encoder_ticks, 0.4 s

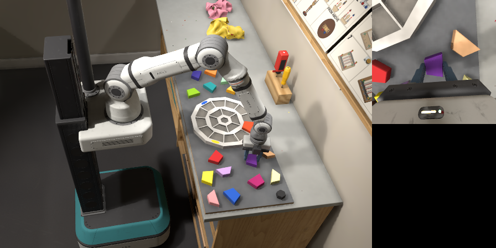R joints 24 52 95 -1 33 -96, 584 -231 37, 0 0 -100, 96 -29 0, 44. Torso joints 524. Base. Camera 26 -1119 1311, 18 65 -74, 98 -20 6
2317,2642,3125,2041,2426,955,44,524,0,0,2048

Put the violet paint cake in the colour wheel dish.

2300,2590,3150,2041,2453,928,34,524,0,0,2048
